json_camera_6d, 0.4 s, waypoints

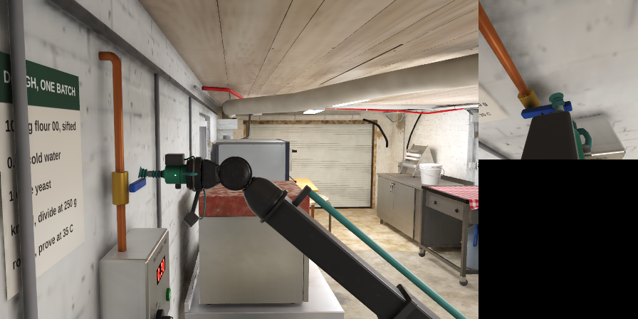R -201 29 773, -100 0 -2, -2 -9 100, 40. Camera 1713, 0 -100 -9
{"arm": {"position": [-0.201, 0.029, 0.773], "rotation": [0.002, -0.996, -0.085, -0.016, -0.085, 0.996], "gripper": 0.040}}

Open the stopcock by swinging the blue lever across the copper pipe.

{"arm": {"position": [-0.202, 0.024, 0.774], "rotation": [-0.004, -0.996, -0.086, -0.016, -0.086, 0.996], "gripper": 0.040}}
